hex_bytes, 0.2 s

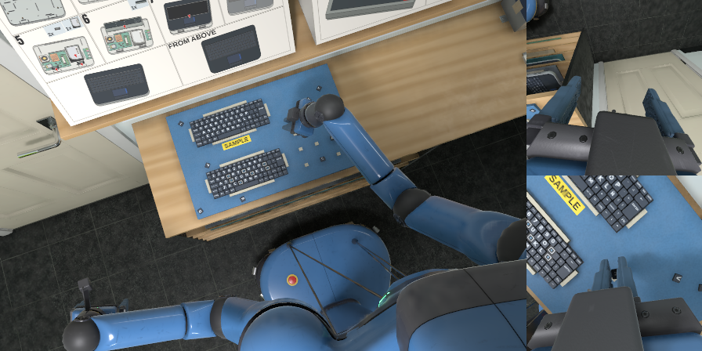R 52 1269 377, -42 90 9, 21 0 98, 13. L -431 1174 -134, -16 97 16, -99 -16 -3, 94. Base. Camera 1342, -2 98 17, 100 2 0

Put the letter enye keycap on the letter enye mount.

8D953A8AE92C7E254BFF3800800800800800800000800800800
